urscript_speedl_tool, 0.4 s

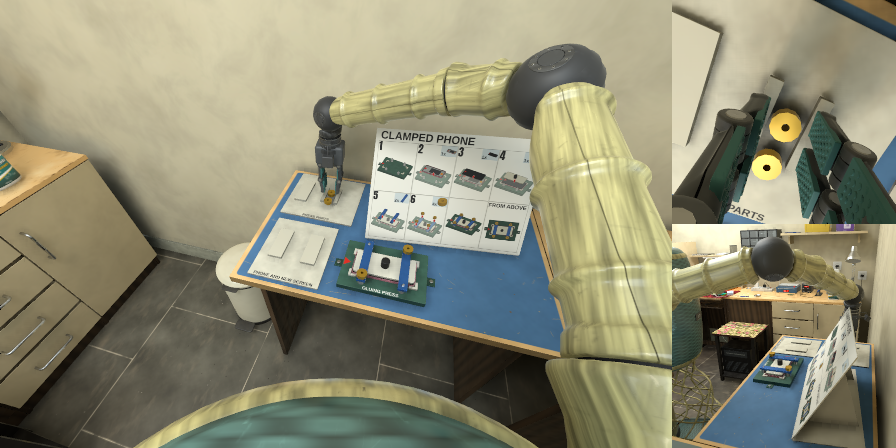R -16 567 730, 0 100 -1, 99 -1 -16, 33. Base. Head 0 46. Camera 620, 0 72 70, 100 0 0

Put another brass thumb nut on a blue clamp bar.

speedl(in_tool([0.001, -0.001, 0.040, 0.00, 0.00, 0.00]), a=5)
rq_move(181)
set_base([0.000, 0.000, 0.000])
set_head([0.00, 0.00])
